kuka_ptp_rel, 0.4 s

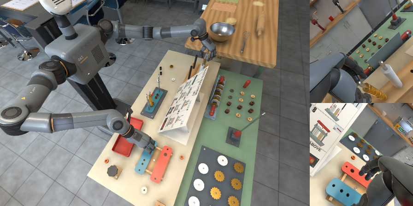R joints 80 84 -93 114 58 -46 65, 624 -280 133, 0 -1 -100, 100 0 0, 70, tips 17 3 124, 28 90 125, 6 90 124, -16 90 121. L joints 53 50 -18 58 57 -70 -6, 736 449 165, -1 0 -100, -99 12 1, 35, tips 17 -21 124, 26 -72 125, 6 -73 125, -15 -73 121. Torso joints 610. Base. Camera 799 -430 857, -27 46 -85, 89 44 -5

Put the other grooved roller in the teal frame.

R: GRIP(69.9)
L: PTP_REL {A1 -1.36, A2 -0.83, A3 -0.17, A4 -0.44, A5 -0.39, A6 1.85, A7 -0.33}
L: GRIP(18.5)
L: SET_thumb({thumb_x 0.0, thumb_y -7.3, thumb_z -1.0})
L: SET_index({index_x -0.7, index_y 6.7, index_z -1.0})
L: SET_middle({middle_x 0.0, middle_y 5.9, middle_z -0.5})
L: SET_ring({ring_x 0.2, ring_y 6.4, ring_z 0.0})
